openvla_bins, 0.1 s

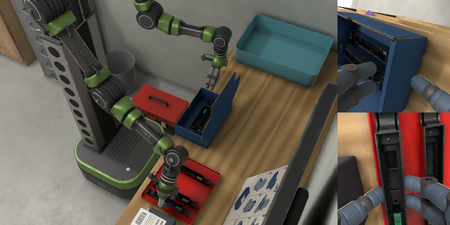R -3 345 1562, 3 62 78, 53 -67 51, 19, tips 0 -18 145, 12 19 147, -12 19 147. L 202 -126 1863, -25 95 20, 32 -11 94, 39, tips 0 29 145, 12 -28 146, -12 -28 147. Base. Camera 1522, -5 -59 -80

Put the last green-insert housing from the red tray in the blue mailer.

130 109 130 128 128 128 9 128 128 128 128 128 128 128 128 128 128 128 128 128 128 128 80 128 128 128 128 128 128 128 128 128 128 128 128
